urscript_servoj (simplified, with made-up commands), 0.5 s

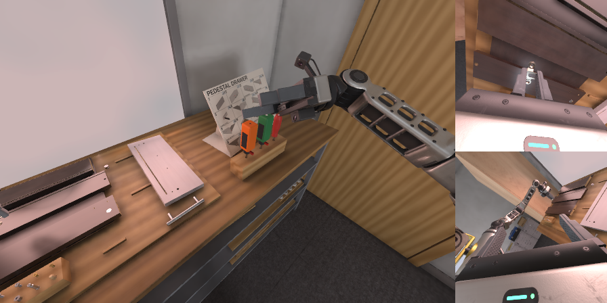R joints 55 49 -44 97 145 -67 -27, 429 -93 380, -15 98 -8, 77 7 -64, 110. L joints 28 67 -18 73 67 -95 35, 404 557 124, 0 0 -100, 70 -72 0, 18. Torso joints 479. Base. Camera 124 -8 540, 75 -8 -66, -10 -99 0
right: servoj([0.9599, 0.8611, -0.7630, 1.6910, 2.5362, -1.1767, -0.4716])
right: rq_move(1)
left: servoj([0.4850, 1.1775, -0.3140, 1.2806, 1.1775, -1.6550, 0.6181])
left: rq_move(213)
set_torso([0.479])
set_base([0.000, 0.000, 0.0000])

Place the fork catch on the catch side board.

right: rq_move(0)
left: servoj([0.5257, 1.1358, -0.3729, 1.3658, 1.1676, -1.6745, 0.3697])
left: rq_move(255)
set_base([0.000, 0.000, 0.0001])
